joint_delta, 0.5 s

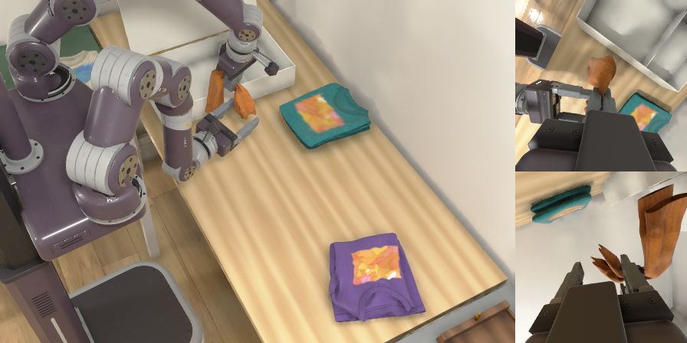R joints -34 42 78 65 16 -96 -167, 466 9 159, 95 31 0, -30 93 20, 70. L joints -22 45 7 88 -15 52 141, 471 68 214, -8 25 -97, 95 32 0, 7. Torso joints 784. Base. Camera -82 -970 1313, 33 54 -78, 85 -52 0

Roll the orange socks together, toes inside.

R511514476481488528491500 L500500500500500500500499
